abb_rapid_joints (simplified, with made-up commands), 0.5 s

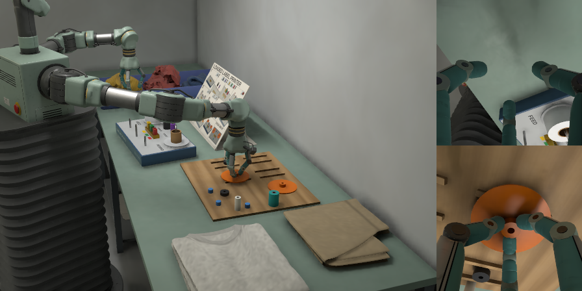R joints 82 62 -96 64 -114 90 8, 507 -553 36, 0 0 -100, -84 55 0, 18, tips 0 -15 146, 16 9 146, -15 9 146. L joints 91 37 -88 73 -127 113 -16, 597 272 156, 0 0 -100, 96 -26 0, 61, tips 0 39 146, 33 -19 146, -33 -19 146. Torso joints 370. Base. Camera -661 -1771 866, 61 69 -40, 75 -66 0
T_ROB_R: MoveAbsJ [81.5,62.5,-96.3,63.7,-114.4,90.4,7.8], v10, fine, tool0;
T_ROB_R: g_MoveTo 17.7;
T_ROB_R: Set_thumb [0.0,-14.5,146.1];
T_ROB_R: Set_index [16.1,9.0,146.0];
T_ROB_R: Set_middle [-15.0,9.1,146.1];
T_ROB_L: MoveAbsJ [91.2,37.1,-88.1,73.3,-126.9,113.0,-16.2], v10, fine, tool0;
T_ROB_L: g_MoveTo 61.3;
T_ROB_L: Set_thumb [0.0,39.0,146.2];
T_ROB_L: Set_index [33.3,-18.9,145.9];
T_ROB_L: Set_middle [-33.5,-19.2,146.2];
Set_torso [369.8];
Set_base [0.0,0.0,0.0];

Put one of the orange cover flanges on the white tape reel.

T_ROB_R: MoveAbsJ [86.9,63.7,-97.3,66.4,-116.6,96.1,6.9], v60, fine, tool0;
T_ROB_R: g_MoveTo 2.7;
T_ROB_R: Set_thumb [0.0,-1.1,139.6];
T_ROB_R: Set_index [0.3,-0.3,136.9];
T_ROB_R: Set_middle [1.1,-0.9,136.1];
T_ROB_L: MoveAbsJ [91.2,37.2,-88.1,73.3,-126.9,113.0,-16.2], v10, fine, tool0;
T_ROB_L: g_MoveTo 61.9;
T_ROB_L: Set_thumb [0.0,39.3,146.3];
T_ROB_L: Set_index [33.7,-19.0,146.0];
T_ROB_L: Set_middle [-33.9,-19.3,146.2];
Set_base [0.1,0.2,0.0];
